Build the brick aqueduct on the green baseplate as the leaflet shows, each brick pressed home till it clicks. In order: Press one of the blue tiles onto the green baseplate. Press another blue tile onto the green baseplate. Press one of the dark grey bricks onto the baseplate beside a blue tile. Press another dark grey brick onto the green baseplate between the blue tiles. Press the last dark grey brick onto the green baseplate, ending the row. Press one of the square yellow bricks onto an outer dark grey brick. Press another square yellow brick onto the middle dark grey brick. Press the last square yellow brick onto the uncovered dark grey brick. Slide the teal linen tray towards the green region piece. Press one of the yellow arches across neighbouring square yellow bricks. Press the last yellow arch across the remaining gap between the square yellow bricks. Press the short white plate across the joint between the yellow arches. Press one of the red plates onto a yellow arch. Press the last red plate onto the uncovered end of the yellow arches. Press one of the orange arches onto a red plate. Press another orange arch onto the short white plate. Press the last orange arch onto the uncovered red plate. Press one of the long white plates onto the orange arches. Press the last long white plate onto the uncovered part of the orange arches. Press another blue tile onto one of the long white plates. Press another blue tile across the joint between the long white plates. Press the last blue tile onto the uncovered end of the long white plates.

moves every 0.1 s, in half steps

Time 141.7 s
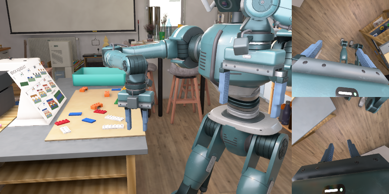C517 R488592456499600500597501475044e462540526 L553551386500600500436499577110e625516376

hold
R486496511500510500500
R471490522499522498500
R458488531499532498500
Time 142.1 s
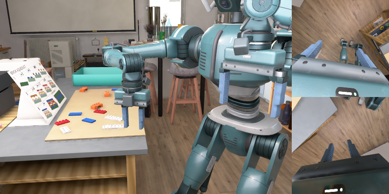C517 R484591459500600500594500465044e462540529 L553551386500600500436499577110e625516376

R452490536500538500500
R447494539502540499500
R447498539502538499500
R447502539500538500500
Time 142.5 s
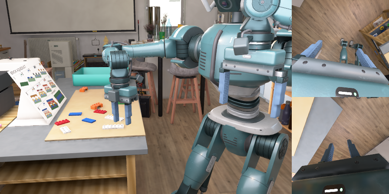C517 R473590467500600500580500440044e461539540 L553551386500600500436499577110e625516376

R447502539500538500500
R448504541500538500500
R450506540501540502500
R449508538501540502500
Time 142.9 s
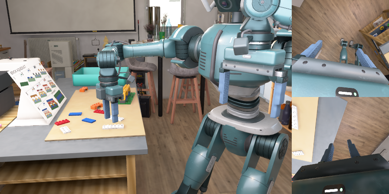C517 R463591476500600500560500420044e462539550 L553551386500600500436499577110e625516376

R447508539502538499500
R447508539502538499500
R449508538500538500500
R449510538500538500500
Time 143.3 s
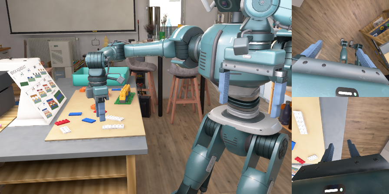C517 R452593484500600500535500406044e464539557 L553551386500600500436499577110e625516376

R449512538501538502500
R449512538501538502500
R449512538500540500500e508494527
R450512540500540500500
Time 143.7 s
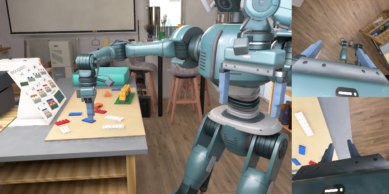C517 R441595492500600500507500400044e465539563 L553552386500600500436499577110e625516376

R449512538500538500500
R450514537500538500500
R450516537500538500500
R450516540500538500500
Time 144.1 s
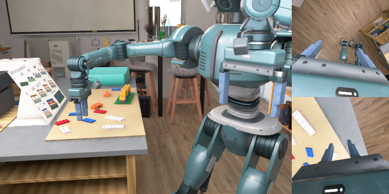C517 R431598500500600500479500402044e466539566 L553551386500600500436499577110e625516376

R450516540500540500500
R450518537501540502500
R450518537501538502500
R450518537500538500500
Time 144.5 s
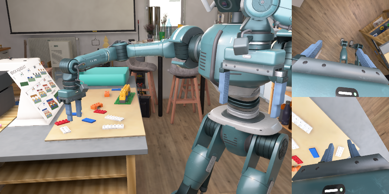C517 R420602509500600500452500412044e467540567 L553551386500600500436499577110e625516376

R450518537500538500500
R450520537502538499500
R450522537500538500500
R452522536500538500500
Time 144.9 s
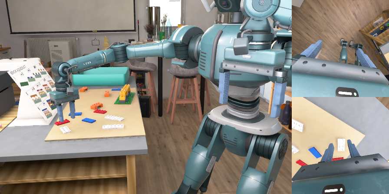C517 R410606517500600500430500429044e466542565 L553551386500600500436499577110e625516376

R456522535501538502500
R465522526501530502500
R473520520500522500500
R486512511500512500500
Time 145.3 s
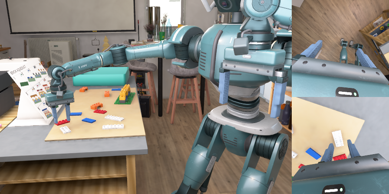C517 R403610522500600500417500445044e466544562 L553551386500600500436499577110e625516376

R495504504
hold
hold
R506504501
R511508504
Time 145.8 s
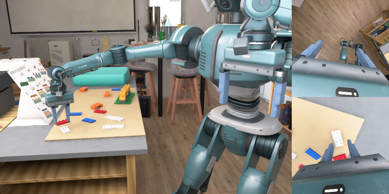C517 R403611522500600500417500445044e466544562 L553551386500600500436499577110e625516376

R512512506
R508518504
R506528501
R502534499
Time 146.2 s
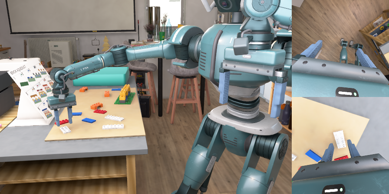C517 R405615523500600500417500445044e466545564 L553551386500600500436499577110e625516376

R500534500
R500528500
R500518500
hold
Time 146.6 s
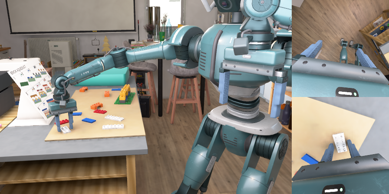C517 R405620523500600500417500445044e466547563 L553551386500600500436499577110e625516376

R500500500
hold
R500500500500500500460
R500500500500500500460
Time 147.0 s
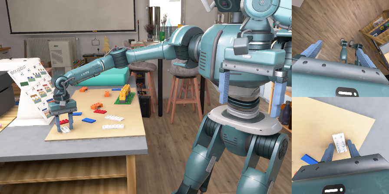C517 R405621523500600500417500445035e466547563 L553551386500600500436499577110e625516376

R500500500500500500460
R500500500500500500465
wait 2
R501498502
R503488508
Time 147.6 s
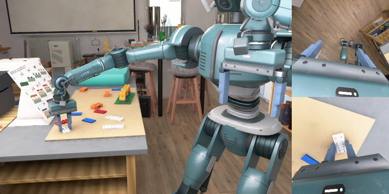C517 R405621523500600500417500445031e466547563 L553551386500600500436499577110e625516376

R509478518500504500500
R521472544500508500500
R531472572500512500500
R540472590500514500500
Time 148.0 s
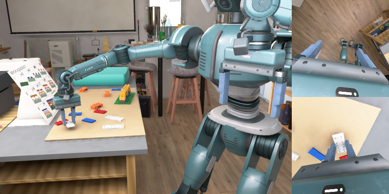C517 R409616532500600500414500449031e470544573 L553552386500600501436499577110e625516376

R544474592500514500500
R544474592500514500500
R543476595500516500500
R543476595500516497500
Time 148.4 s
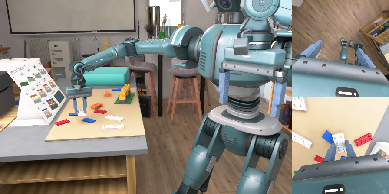C517 R419610551499600500409499459031e481537590 L553551386500600501436499577110e625516376

R543478595500516497500
R543478595500514500500
R543480595500514500500e564470552
R545482594502514499500
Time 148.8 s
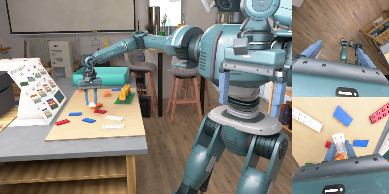C517 R430605574500600500404500470031e497529604 L553551386500600500436499577110e625516376

R543482595502516499500
R545482596500516500500
R543482595500516500500
R543484595500514500500e561480525
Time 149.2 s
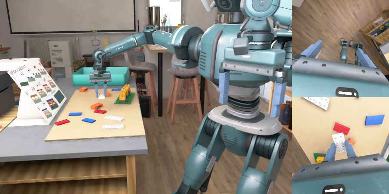C517 R438602591500600500402500480031e507524609 L553551386500600500436499577110e625516376

R543486598502514499500e558488521
R545488596500516500500e556488518
R543490595500516500500e551490515
R543490595502516499500
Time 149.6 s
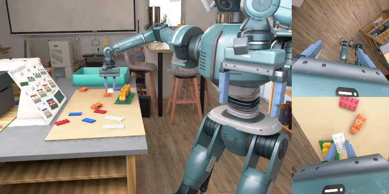C517 R448600611500600500400500491031e519521613 L553551386500600500436499577110e625516376

R543492595502514499500
R545496596500514500500
R543502595501514502500e533508508
R538506581501514502500
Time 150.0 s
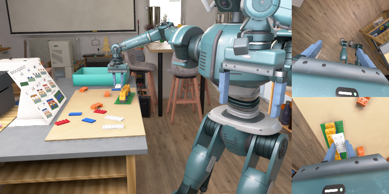C517 R457599631500600500400500502031e527521614 L553552386500600500436499577110e625516376

R530508567502512499500
R521510549502508499500
R513512530500504500500
R508510514
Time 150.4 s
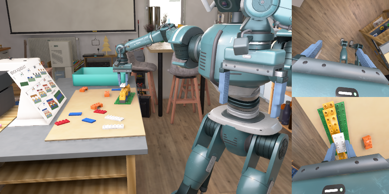C517 R463602641500600500400500508031e528522615 L553551386500600500436499577110e625516376

hold
R500500500
hold
R500500500
R508504497
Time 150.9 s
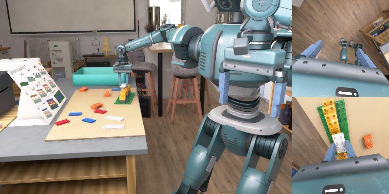C517 R463602642500600500400500508031e528523615 L553551386500600500436499577110e625516376

R512508493
R511508494
hold
hold
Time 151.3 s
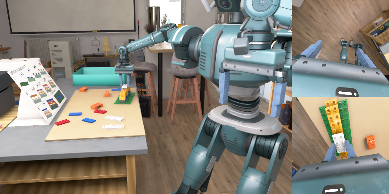C517 R465603641500600500400500508031e530522615 L553551386500600500436499577110e625516376

hold
R500506500
R499512498
R500512500
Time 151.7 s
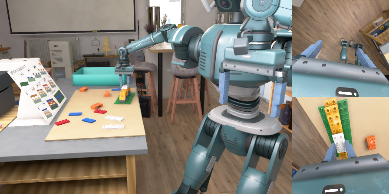C517 R465605641500600500400500508031e530523615 L553551386500600500436499577110e625516376

R501506502
R500502503
R497502502
R498504501
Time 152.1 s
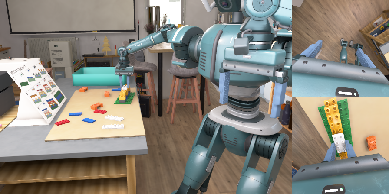C517 R465605641500600500400500508031e529523615 L553552386500600500436499577110e625516376

R500510500
R500522500
R500534500
R500534500
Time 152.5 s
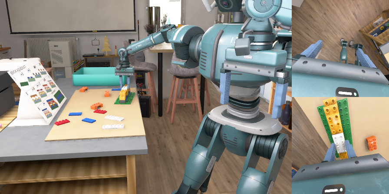C517 R465607641499600500400499508032e529524615 L553552386499600501436499577110e625516376

hold
R500512500
R500498500
R500494500e504504502
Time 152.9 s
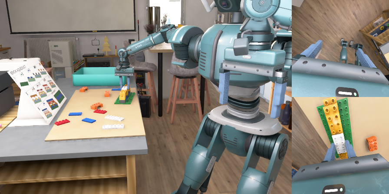C517 R465607641500600500400500508031e529524615 L553551387500600500436500577110e625516376

Re506504501
hold
hold
hold
R500500500500500500510
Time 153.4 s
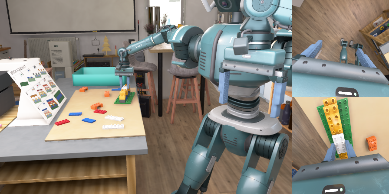C517 R465606641500600500400500508031e530524615 L553551386500600500436500577110e625516376

R500500500500500500509
hold
hold
R499496498500500500504
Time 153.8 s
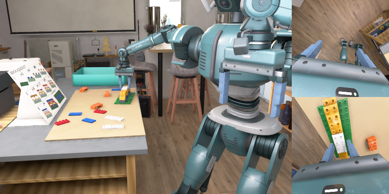C517 R465606641500600500400500508040e530524615 L553551386500600500436500577110e625516376

R498480497
R493466488500502500500
R472468459500510500500
R449478428500516500500
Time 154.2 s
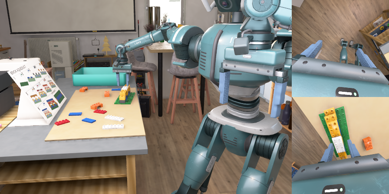C517 R461600636500600500401500513044e529521615 L553551386500600500436499577110e625516376

R436488411500518500500e460496493
R435492406500520500500
R435496406500520500500
R435502406497520500500
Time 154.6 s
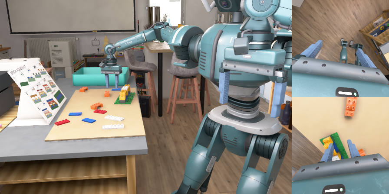C517 R447599616500600501404500527044e519520613 L553551386500600500436500577110e625516376

R433506407497520500500e437518482
R433508407500520500500e434526479
R435510406500520500500
R435512406500520500500
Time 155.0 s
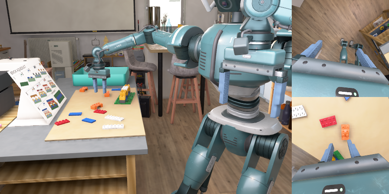C517 R432600597500600500408500540044e505524608 L553551386500600500436500577110e625516376

R436514408500520500500
R435514409498520501500
R435516409498520501500
R436520408500520500500
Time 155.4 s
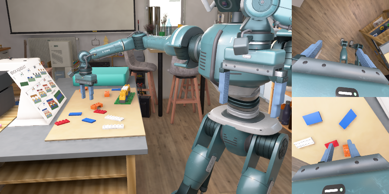C517 R417604575500600500416500555044e487533596 L553551386500600500436500577110e625516376

R435522406500520500500
R436522408500520500500
R436524411500520500500
R438526414500518500500
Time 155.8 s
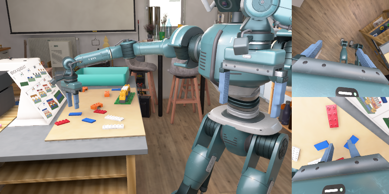C517 R404608559501600500424500565044e476540584 L553551386500600500436500577110e625516376

R445526423498516501500e450526413
R457526435498514501500e461518422
R468522454501510502500
R478518471501506502500
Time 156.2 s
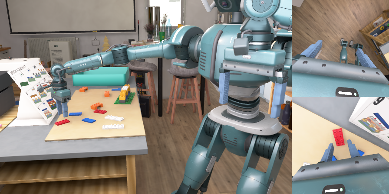C517 R396613547500600500430500571044e467545567 L553552386500600500436500577110e625516376

R489510488
hold
R500500500500500500500
hold
hold
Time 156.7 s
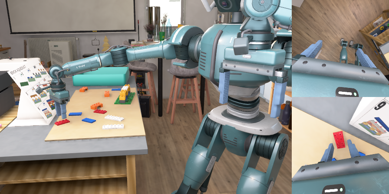C517 R395613546500600500431500572044e466545564 L553551386500600500436499577110e625516376

R502516499500502500500
R504534499500504500500
R504538499
R500528500
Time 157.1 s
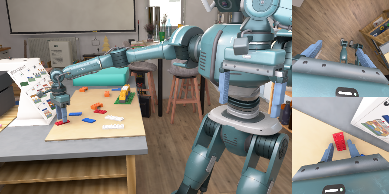C517 R395619546500600500432500573044e467548563 L553551386500600500436499577110e625516376

R500514500
hold
R500500500
hold
